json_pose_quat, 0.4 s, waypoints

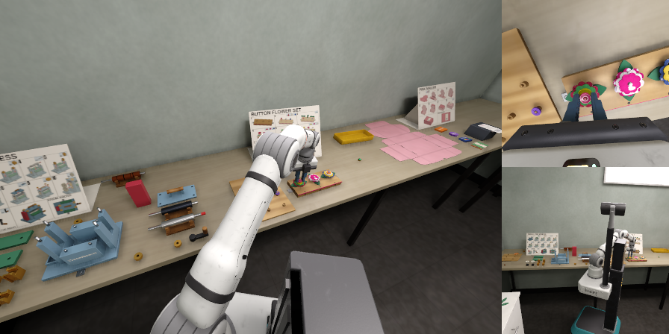R -212 -637 57, 0 0 -100, -96 -30 0, 20. Base. Head -82 39. Camera -66 65 684, 10 -77 -63, -99 -13 0
{"arm": {"position": [-0.212, -0.637, 0.057], "rotation": [0.003, -0.805, 0.594, 0.000], "gripper": 0.020}, "base": [0.000, 0.000, 0.000], "head": [-1.439, 0.683]}

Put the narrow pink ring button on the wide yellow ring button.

{"arm": {"position": [-0.212, -0.638, 0.054], "rotation": [0.001, -0.805, 0.594, 0.001], "gripper": 0.035}}
